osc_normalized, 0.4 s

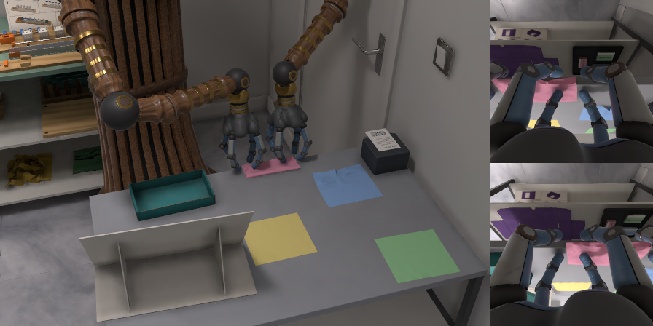R 490 123 13, 27 -7 -96, 84 51 19, 57, tips 0 -38 179, 37 0 179, 1 39 180, -37 0 179. L 530 277 14, 26 -7 -96, -48 86 -19, 57, tips 0 38 179, 38 0 179, 1 -38 180, -37 0 179. Base. Camera 1887 -675 1296, -68 39 -62, 50 86 -1

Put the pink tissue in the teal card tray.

[0.010, -0.004, -0.059, -0.140, -0.535, 0.000, 0.43, 0.000, 0.000, 0.000, 0.000, 0.000, 0.000, -0.003, -0.012, -0.008, 0.000, 0.000, 0.000, 0.010, -0.004, -0.060, -0.142, -0.545, 0.009, 0.43, 0.000, 0.000, 0.000, 0.000, 0.000, 0.000, -0.004, 0.009, -0.001, 0.000, 0.000, 0.000, 0.000, 0.000, 0.000]
